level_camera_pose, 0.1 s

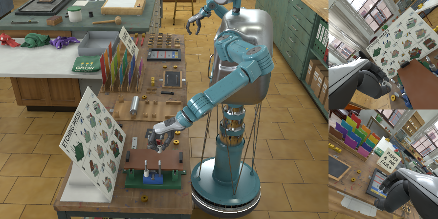R 192 739 2123, 0 100 0, -96 0 29, 27, tips 14 26 124, 21 68 125, 4 68 125. L -14 766 965, -17 99 -1, 97 17 15, 7, tips 15 -36 124, 24 -58 125, 6 -58 125. Base. Camera 949, 0 53 85, 100 0 0
R548685781500600500404500529027t500500500i500500500m500500500 L497691491483599499597517515007t500500500i500500500m500500500 B500500500

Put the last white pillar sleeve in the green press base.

L496698490483599497597517517000t501486495i499506498m500507497
